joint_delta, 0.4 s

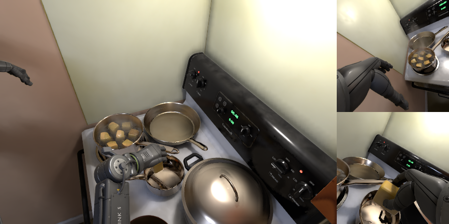R joints -21 64 17 134 24 -64 71, 465 -382 1078, 41 7 -91, 82 -47 34, 34, tips 14 15 104, 17 61 105, 4 61 105, -11 58 103, -24 59 92. L joints 157 17 -105 118 -67 73 -86, 347 -24 1319, 0 0 -100, -100 0 0, 81, tips 13 10 103, 18 -89 104, 3 -89 105, -11 -90 102, -24 -88 86. Torso joints 817. Camera 116 -598 1646, 68 31 -67, 42 -91 0

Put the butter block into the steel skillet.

R829593241457572433557485t499507499i500498499m500501499r500498500l501501500 L500499500501500499501500
